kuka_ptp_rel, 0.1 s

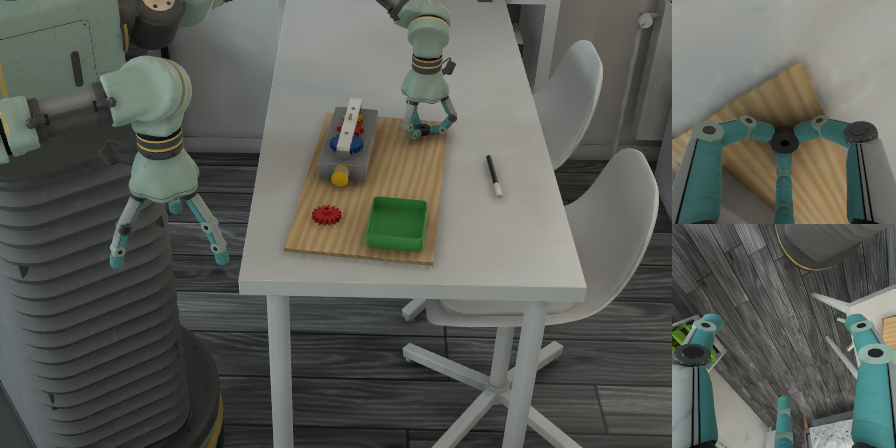R joints 102 9 -87 86 -118 117 129, 484 26 218, 0 0 -100, 0 100 0, 142, tips 0 -82 147, 71 41 147, -71 41 147. L joints 53 106 -88 81 -92 68 0, 185 722 12, 0 0 -100, 68 74 0, 24, tips 0 20 131, 17 -10 132, -17 -10 132. Torso joints 262. Camera 1494 -385 1030, -67 45 -59, 56 83 1

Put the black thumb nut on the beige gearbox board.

L: GRIP(8.0)
L: SET_thumb({thumb_x 0.0, thumb_y 1.6, thumb_z 0.6})
L: SET_index({index_x 1.6, index_y -1.0, index_z 1.0})
L: SET_middle({middle_x -1.1, middle_y -1.0, middle_z 0.6})
